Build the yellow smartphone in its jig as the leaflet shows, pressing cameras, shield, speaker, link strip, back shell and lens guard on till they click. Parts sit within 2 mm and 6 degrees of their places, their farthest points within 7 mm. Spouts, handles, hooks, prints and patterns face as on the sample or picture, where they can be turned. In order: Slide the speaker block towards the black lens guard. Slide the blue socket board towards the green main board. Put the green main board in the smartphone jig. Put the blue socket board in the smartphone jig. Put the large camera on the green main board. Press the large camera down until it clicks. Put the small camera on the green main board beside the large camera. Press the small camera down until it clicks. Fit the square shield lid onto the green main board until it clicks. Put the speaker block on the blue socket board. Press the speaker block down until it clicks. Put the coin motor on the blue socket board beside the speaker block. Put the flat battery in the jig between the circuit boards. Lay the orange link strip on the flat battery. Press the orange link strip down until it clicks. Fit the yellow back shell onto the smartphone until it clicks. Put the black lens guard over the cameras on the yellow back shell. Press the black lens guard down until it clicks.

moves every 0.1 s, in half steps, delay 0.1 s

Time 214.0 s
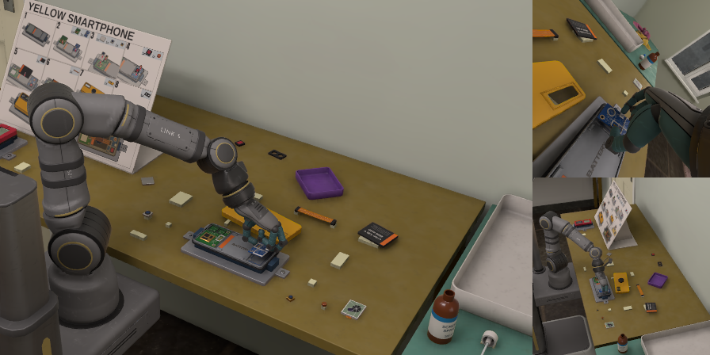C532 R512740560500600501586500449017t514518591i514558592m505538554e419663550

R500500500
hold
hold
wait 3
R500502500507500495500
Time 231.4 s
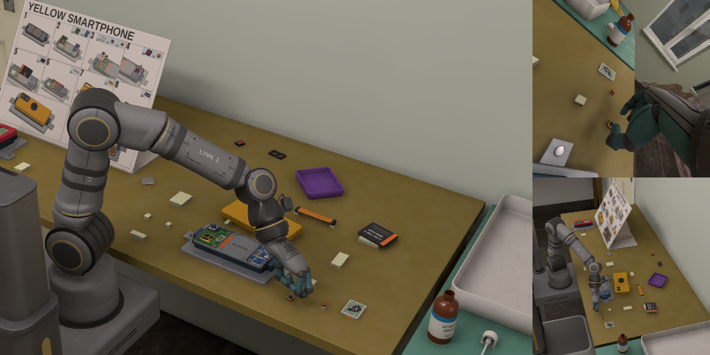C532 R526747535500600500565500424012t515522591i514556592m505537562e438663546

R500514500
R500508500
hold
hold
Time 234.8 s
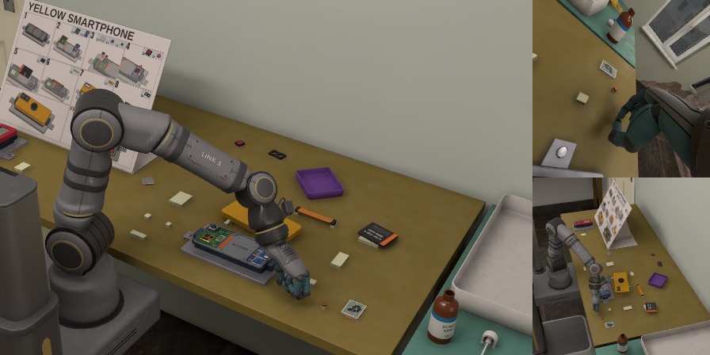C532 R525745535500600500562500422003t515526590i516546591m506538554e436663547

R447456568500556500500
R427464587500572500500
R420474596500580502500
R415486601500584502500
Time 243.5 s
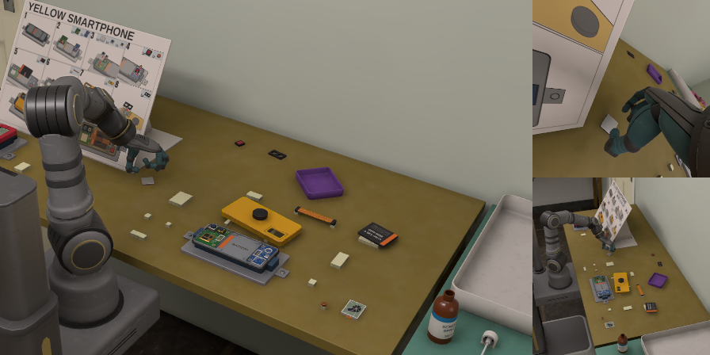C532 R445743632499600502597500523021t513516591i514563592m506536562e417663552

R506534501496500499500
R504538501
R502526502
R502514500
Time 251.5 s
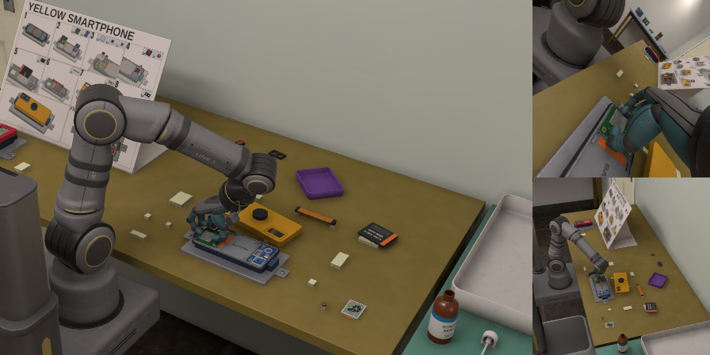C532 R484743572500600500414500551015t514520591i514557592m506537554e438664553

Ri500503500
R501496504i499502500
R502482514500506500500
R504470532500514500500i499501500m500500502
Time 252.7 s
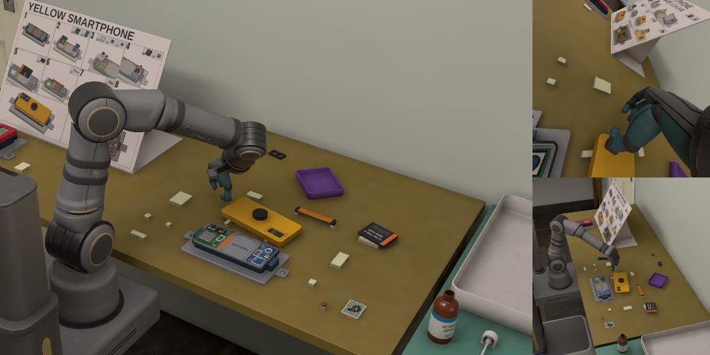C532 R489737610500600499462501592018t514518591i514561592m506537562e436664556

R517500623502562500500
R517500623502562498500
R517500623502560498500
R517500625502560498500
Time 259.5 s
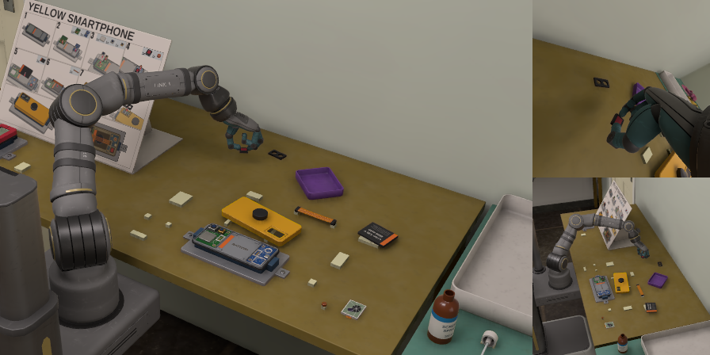C532 R501737647500600501600500491008t515524591i515552592m506538553e414686596

R512492369498582500500
R514494369498582500500
R514496367498582500500e504520518
R514500369498582500500
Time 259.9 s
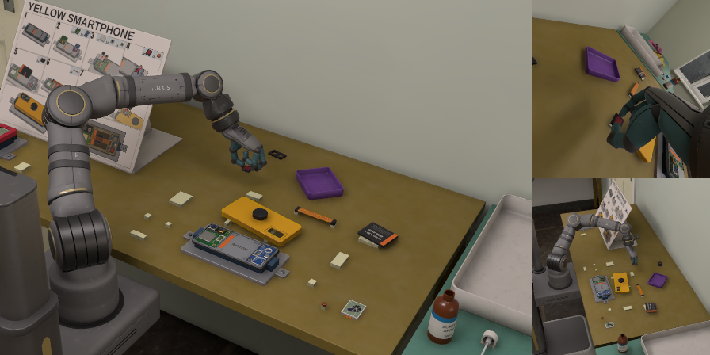C532 R504736623500600501582500443008t515524591i515552592m506538553e412688597

R512500369498582500500
R512502369498582502500
R514502367498582502500
R514502369498582502500
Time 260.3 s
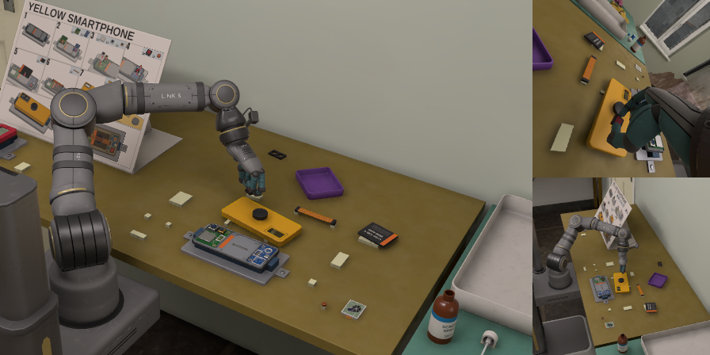C532 R506736599500600501544501410008t515524591i515552592m506538553e417690600

R514504371498580500500
R512504371498580500500
R512506369498580500500
R513508373498578500500
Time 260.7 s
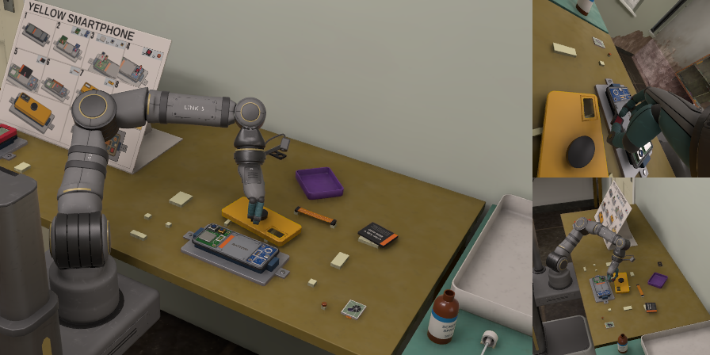C532 R508736575500600500493500400008t515524591i515552592m506538553e431692602

R511514389500568500500
R508516410500556500500
R505510447500534500500t499504498
R503504475
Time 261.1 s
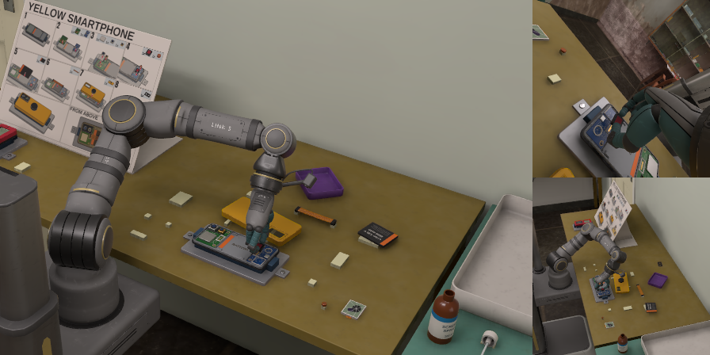C532 R510739556500600501453500412008t515524591i515552592m506538553e444694600

hold
hold
hold
hold
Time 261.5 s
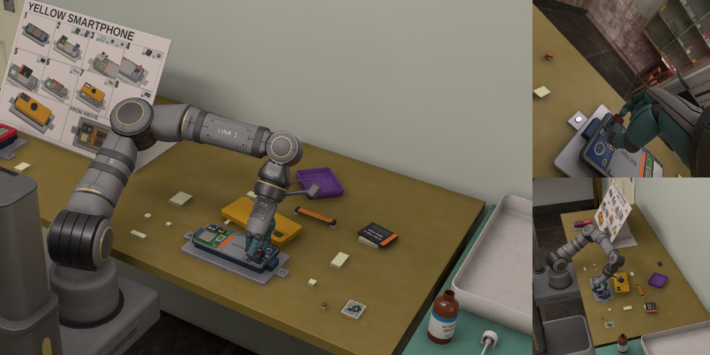C532 R510739554500600500451500413008t514524591i515552592m506538553e445694600

hold
R500500502
hold
R500500502
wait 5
R502506500500504500500t500506497i501492496
R502510500500506500500
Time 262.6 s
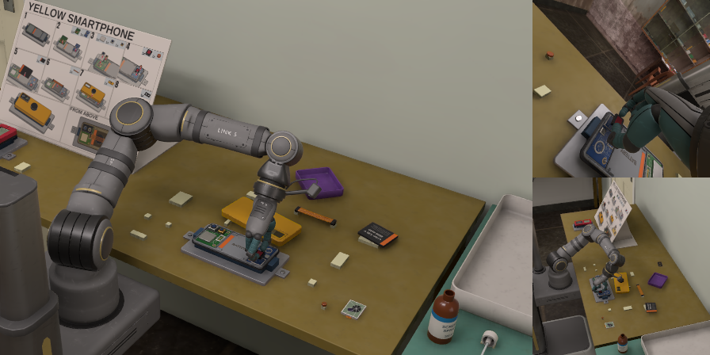C532 R510739555500600500450500413008t514524591i515552592m506538553e445694600

R502512500
R500510500
R500512500
R500514500
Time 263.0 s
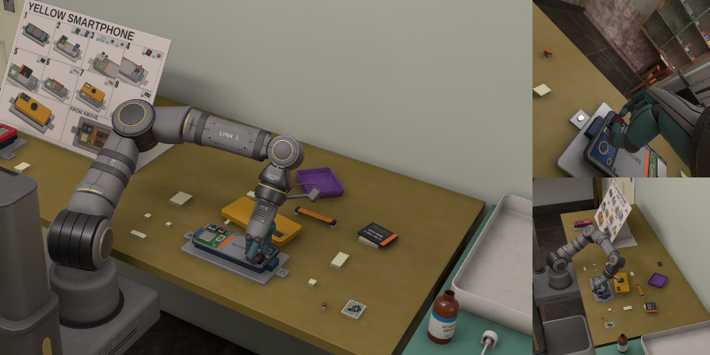C532 R510742554500600500449500414008t514524591i515552592m506538553e446695600

hold
hold
R500502500t500505498i501494497
R500498502t500502499i500498499
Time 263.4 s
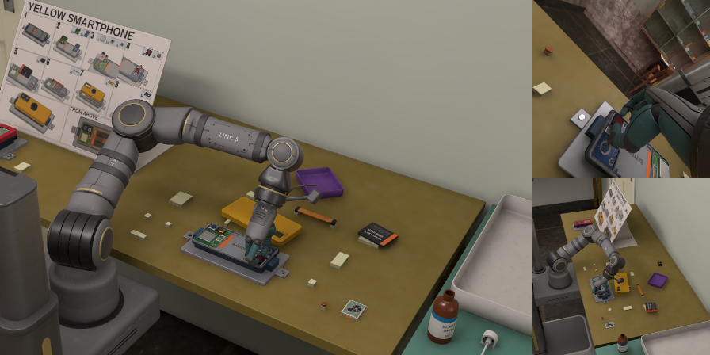C532 R510742554500600500449500414008t514524591i515552592m506538553e446695600

Rt500499500i500501500
Rt500498500
Rt500497500i500502500
Ri500505500m500499503
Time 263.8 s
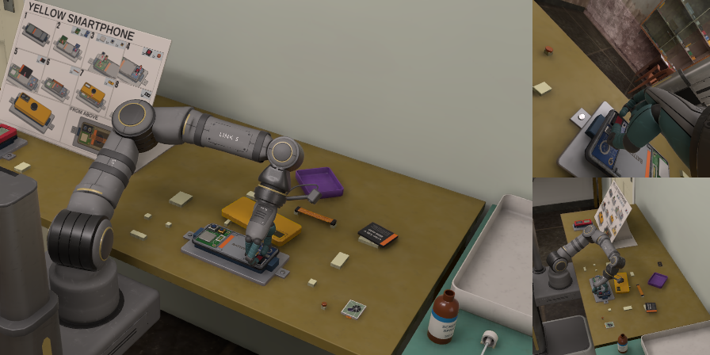C532 R510742555500600500449500414010t514522591i515553592m506538553e446695600

Rt500499500m500500505
R502498500t500501500m500500505
R502494500m500500505
R500488498498500500500i499500500m500499504
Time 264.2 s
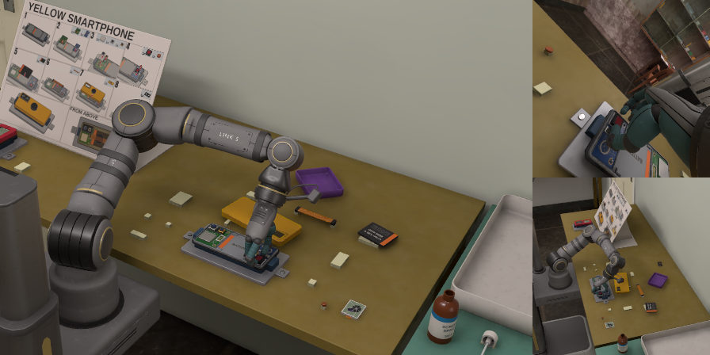C532 R510742555500600500449500414013t514522591i515557592m506537559e446695600

R497488496494500503500m500499503
R497490492491500505500
R494496485485500510500m500500501
R491500481481500511500
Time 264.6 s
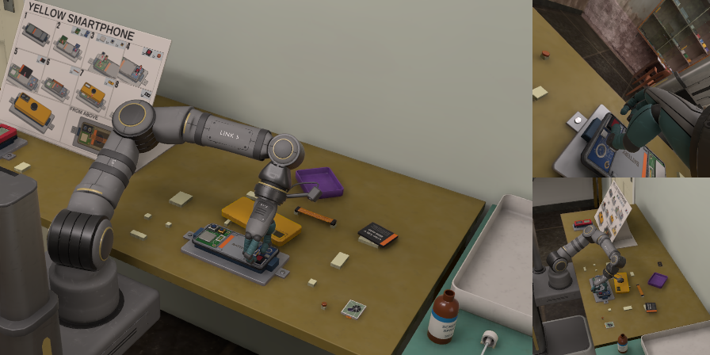C532 R509740553497600495449494414012t514522591i514557592m506536562e446696600

R492504485485500510500
R497506492491500505500
R499512496
R500516500
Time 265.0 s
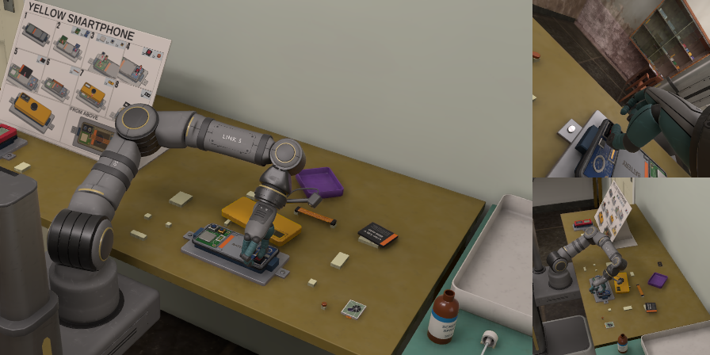C532 R508741551493599488449486415012t514522591i514557592m506536562e447698601

R500514500
Rt500499501
hold
hold
R511490492502496500500t500498503e508504499
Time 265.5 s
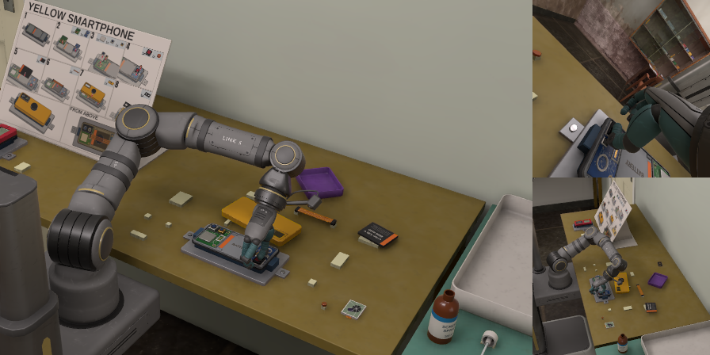C532 R508742551493599488449486415011t514524589i514557592m506536562e447698602

R526476482502490500500e517494490
R554472464506480499500e533486477
R576480449508472499500t501500500
R590490439510466497500t500501499
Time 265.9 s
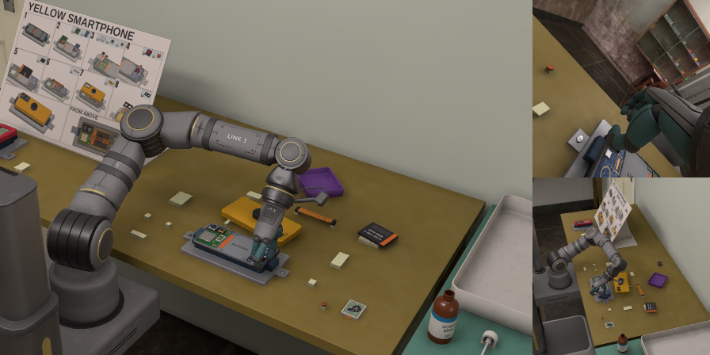C532 R516738546494599491458489410013t514522591i514557592m506536562e453697598

R596496436509462495500
R596502436511462494500
R592510439509464495500
R578520449507470493500
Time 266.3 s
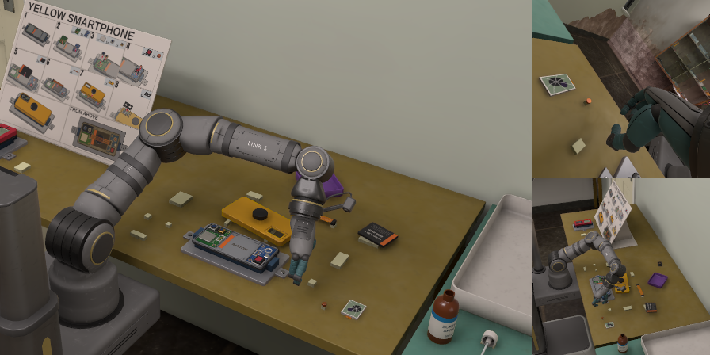C532 R533738534498600496479496402012t514522591i514557592m506536562e463694589

R560528463505476493500
R534522481503486495500
hold
R504502499
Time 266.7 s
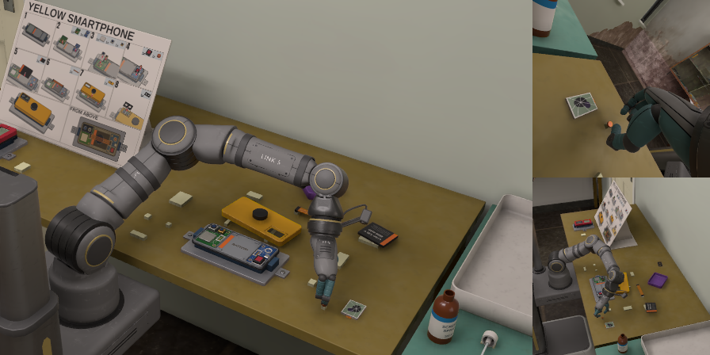C532 R541742529500600499490499401012t514522591i514557592m506536562e468695585

hold
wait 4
R500512498502500502500t500501499i500498499
R500522498t501504499i501496498m500500499
R500528498t500501500i500499500m500500501
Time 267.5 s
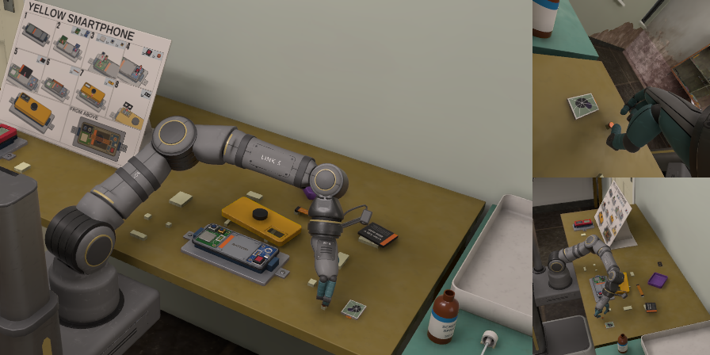C532 R541743529500600499490499400011t514523590i514556591m506536562e468695585

R500524500
R500516500
R500510500t500499500
hold
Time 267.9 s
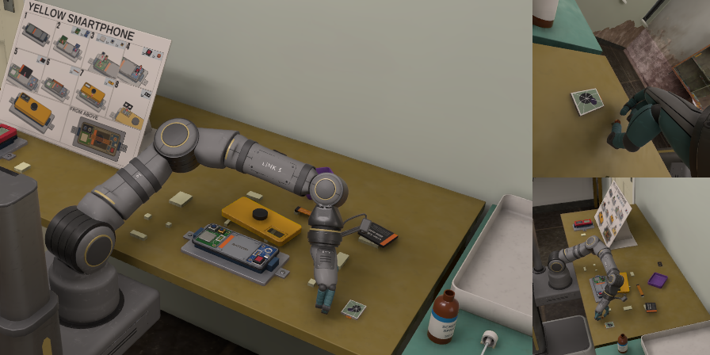C532 R541747529500600500490500400009t514524590i514555592m506536563e469696585

hold
hold
Rt500502500i500497500
Rt500504500i500495500
Rt500504500
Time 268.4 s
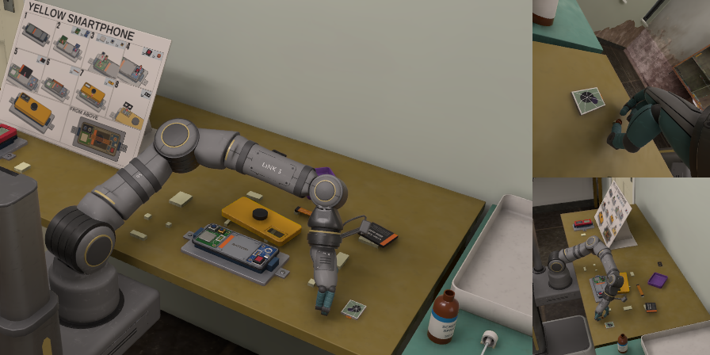C532 R541748529500600500490500400007t514525590i515553592m506536563e469697585

Rt500503500i500495500
Rt500502500i500495500
Rt500502500i500495500
Rt500502500i501495500
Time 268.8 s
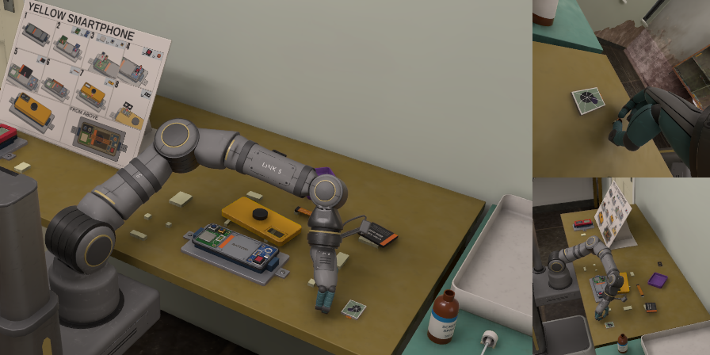C532 R541748529500600500490500400001t514528590i515547592m506536563e469697585

Rt500503500i501495499
Rt500500499i500498499
Rt501502498i501497497m500500498
Rm500500497
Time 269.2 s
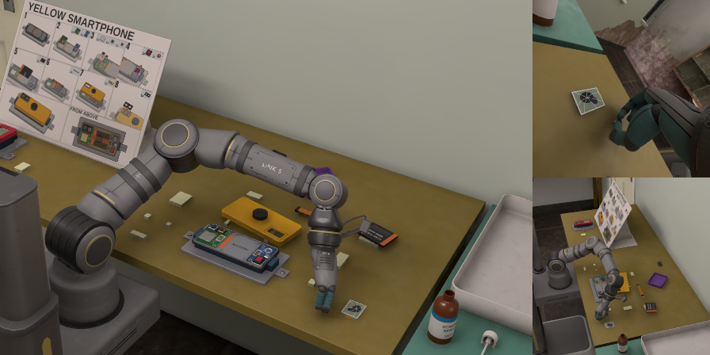C532 R541748529500600500490500400001t514528590i516546592m506536562e469697585

Rt501504498i501496498
Rt500504499m500500497
hold
hold
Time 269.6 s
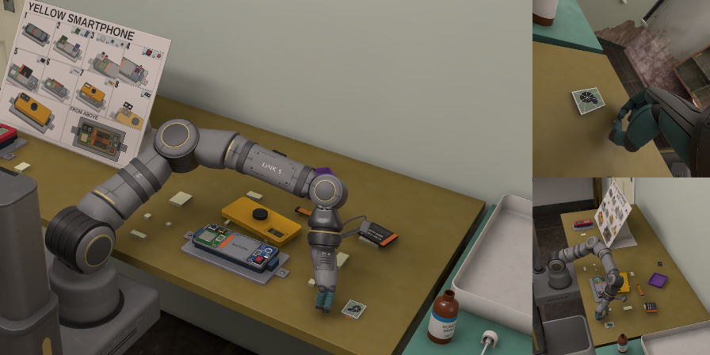C532 R541748529500600500490500400001t515528590i516546592m506536559e469697585

R500498500m500500498
R500496500
R500494500
R500492500
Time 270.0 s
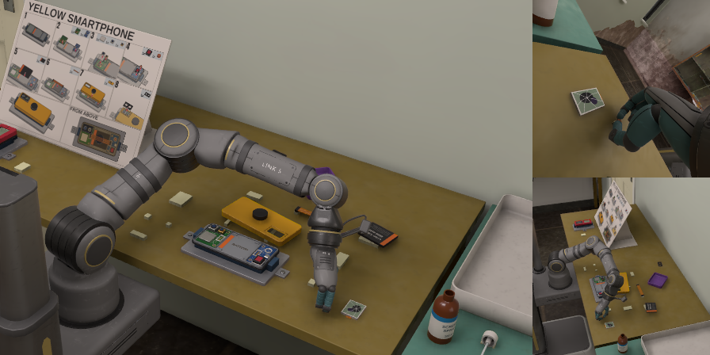C532 R541747529500600500490500400000t515528591i516546592m506536557e469696585

R500488502
R500482502
R495474509500496500500
R487466520500490500500
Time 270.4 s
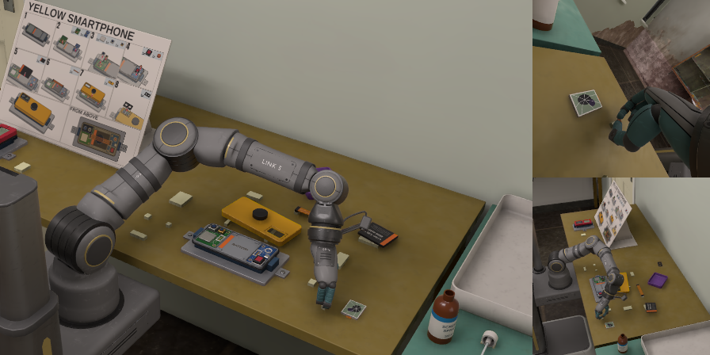C532 R541744529500600500491500400000t515528591i516546592m506536557e468695585

R466462543500478500500e442470530
R449460568500466500500e411460543
R433470588500456500500e383456546
R427480597500452502500
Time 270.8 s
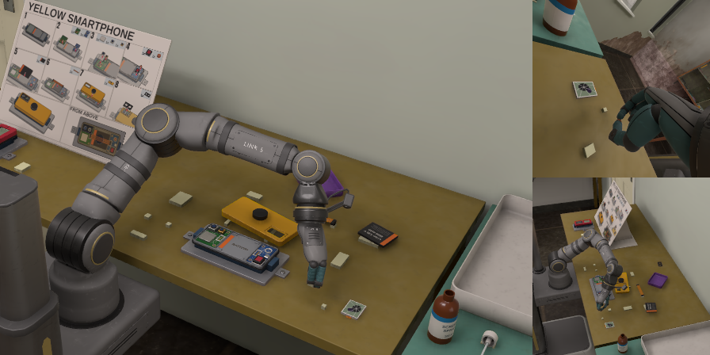C532 R533738540501600500510500400000t515528591i516546592m506536557e453688592

R421494600500450502500
R423502600500452502500
R433512588500458502500
R449520570500466502500
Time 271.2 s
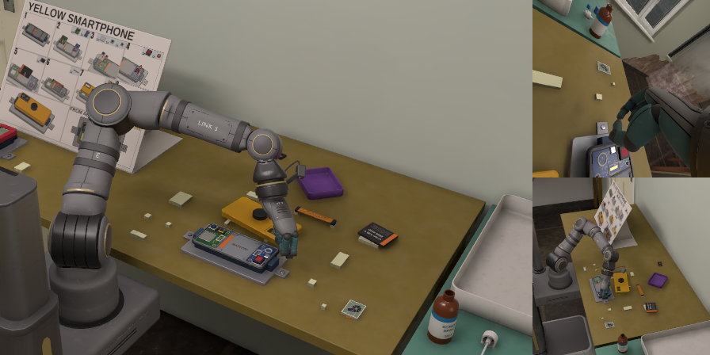C532 R519737558500600500539500408000t515528591i516546592m506536557e429683595

R471516540500480500500
R488508518
hold
hold
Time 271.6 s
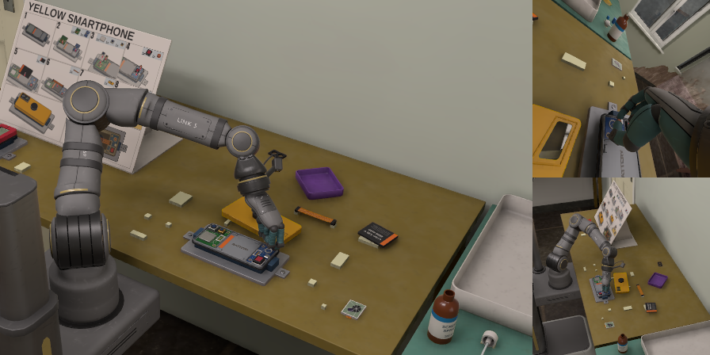C532 R515740563500600500547500412000t515528591i516546592m506536557e423682595

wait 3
R500506500
R502510500
R502512500
R502508500
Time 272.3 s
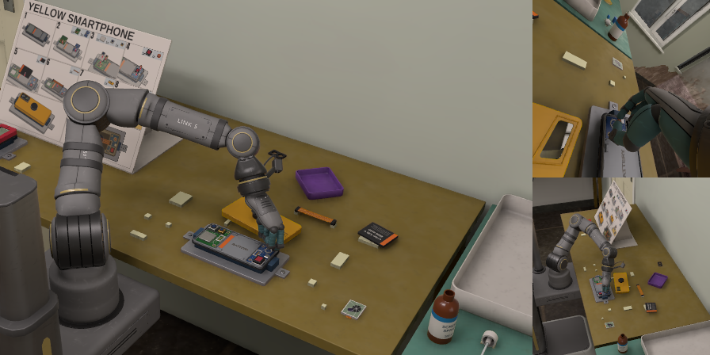C532 R515741563500600500547500412000t515528591i516546592m506536557e424683595

R500506500
R500506500
hold
R502504500
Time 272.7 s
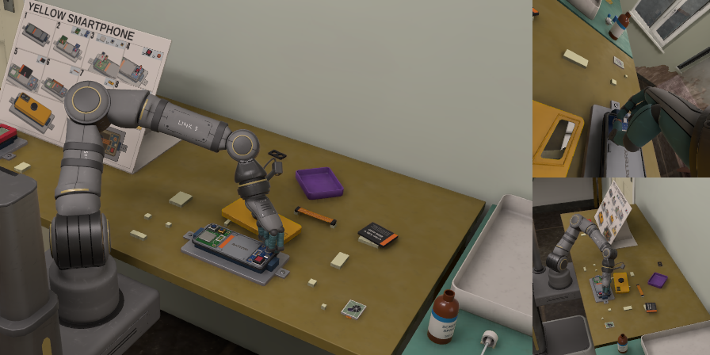C532 R515742563500600500547500412000t515528591i516546592m506536557e424683595

hold
Rt501504498m500501499
hold
R500500500
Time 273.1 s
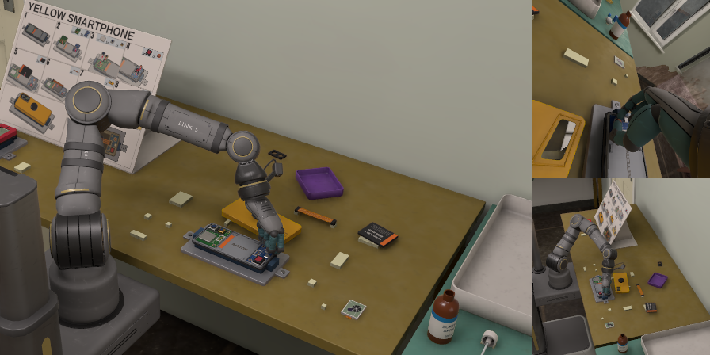C532 R515742563500600500547500412001t515528590i516546592m506537556e424683595

hold
Rt501503499i500498499
R502498500t500501500i500499500
R502496500t500499500i500501500
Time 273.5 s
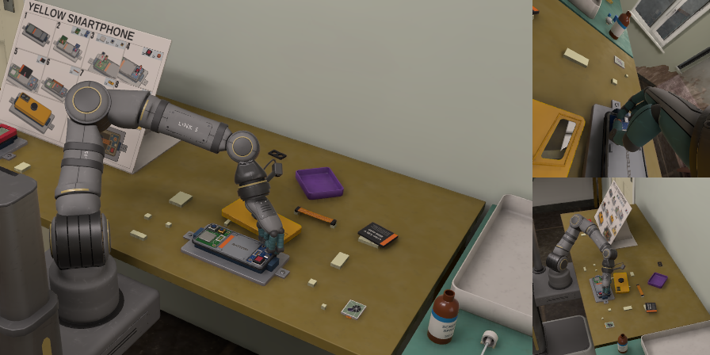C532 R515742563500600500547500412001t515528590i516546592m506537556e424683595

Rt500498500
Rt500497500i500503500
Ri499506500m500499503
Rt499500500m500499504
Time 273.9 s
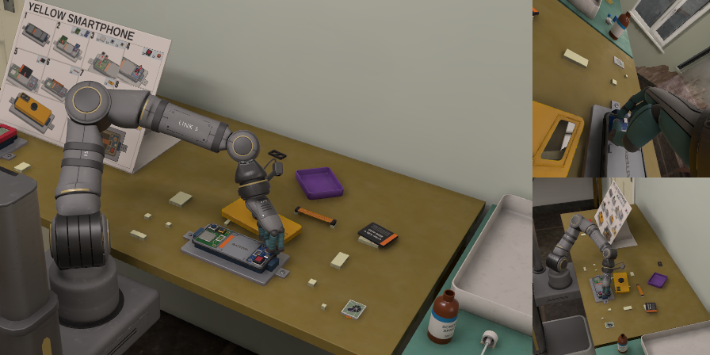C532 R515742563500600500547500412004t515526590i516548592m506537556e424683595

Rm500500505
R502498502500498502500t499499500i499503500
R513486506500488500500t500493500i499508499m499500502
R528474512500472500500t499488501i498513499
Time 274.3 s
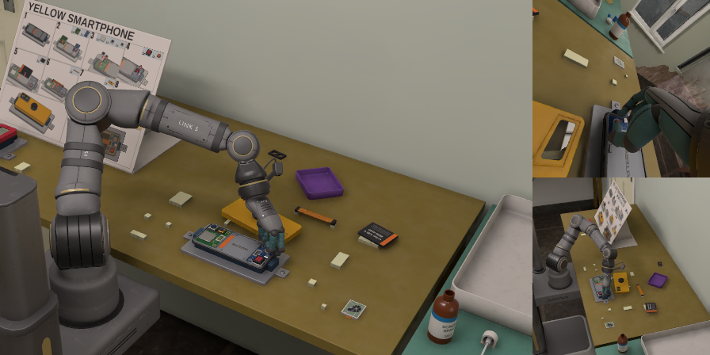C532 R516742563500600500548500412007t514525590i515553592m506537561e424682595

R554474523500450500500t498485502i498516501m500500501
R575484530498432500500t499488502i499513502
R588494536498420500500t499492501
R592496538500416500500i500503501
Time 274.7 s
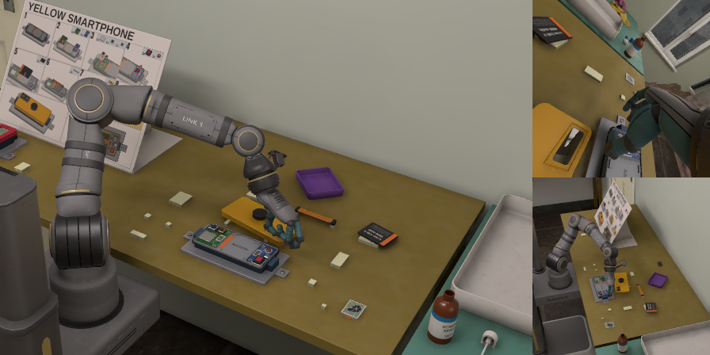C532 R526738567499600499573500432031t513510593i513570593m505537562e429676587

R592498540500414500500
R592498540500414498500
R592496540500414498500
R592496540502414498500
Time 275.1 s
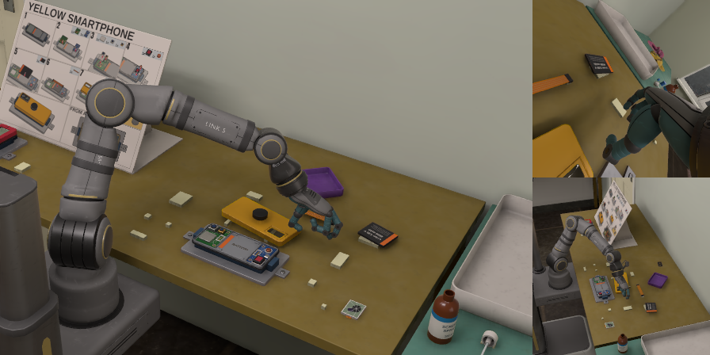C532 R542738574499600498598500479035t513507593i513572594m505537562e443670574

R592498538502414498500
R592502538502414498500
R592508540500416500500
R590512540500416500500
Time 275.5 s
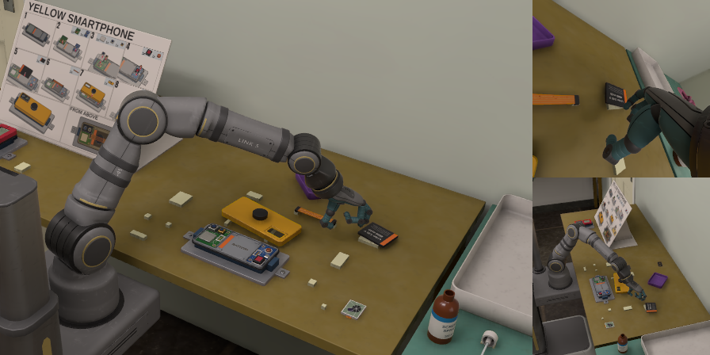C532 R559738581501600497595500532035t513507593i513572594m505537562e461676566

R580520535502426502500
R562524526502440500500
R536522515502464500500
hold
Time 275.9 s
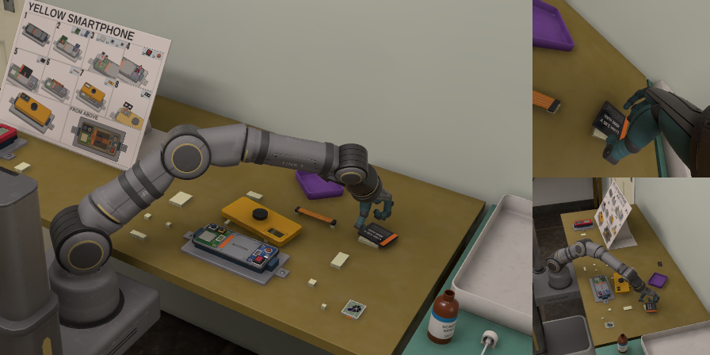C532 R572741587501600497572501569035t513507593i513572594m505537562e478691561

R505502503502496500500
hold
R500500500
hold
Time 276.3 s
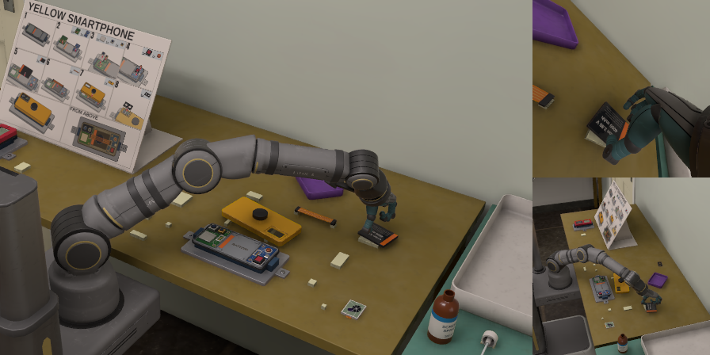C532 R574742588501600498569501572035t513507593i513572594m505537562e479693561

hold
hold
hold
R498512500502500502500
R498522498505498503500
